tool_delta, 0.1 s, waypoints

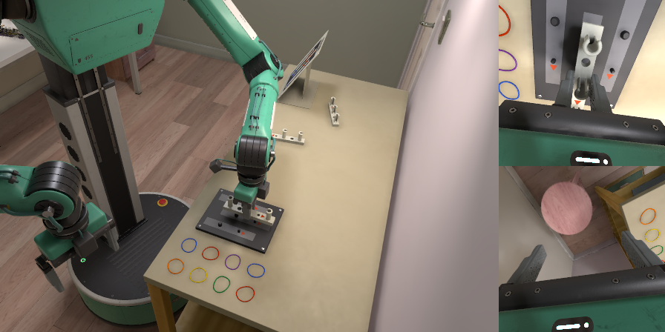R -285 656 413, 0 100 0, 64 0 77, 110. L 34 782 665, 0 100 -1, 38 1 93, 22. Base. Camera 1632, 3 68 73, 100 -5 0

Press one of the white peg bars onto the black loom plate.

R500500500500500500500 L501502500500500500490 B500500500
